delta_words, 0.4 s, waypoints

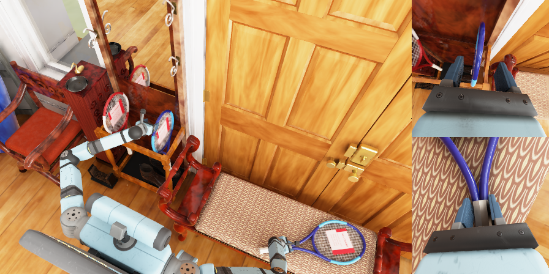R 543 1938 534, 67 74 8, 13 0 -99, 32. L -298 1460 1109, 34 55 76, 91 0 -41, 63. Camera 2440, 1 82 57, 100 -2 0

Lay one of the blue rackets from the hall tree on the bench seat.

R left 1 down 4 away 1 tipaway 0 close 32 L right 0
